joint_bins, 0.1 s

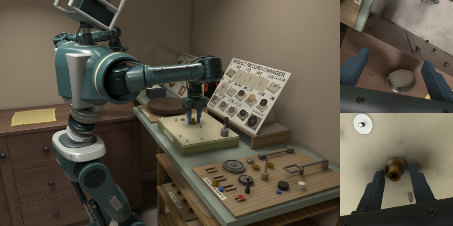R joints 99 36 -114 99 -86 70 -14, 465 -157 74, 0 0 -100, 97 -26 0, 38. L joints 146 81 -125 129 -71 101 -43, 308 330 252, 0 0 -100, -100 1 0, 80. Torso joints 444. Base. Camera -397 -1093 583, 57 75 -35, 80 -60 1

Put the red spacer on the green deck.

132 132 130 132 131 132 129 87 128 128 128 128 128 128 128 185 128 128 128 128
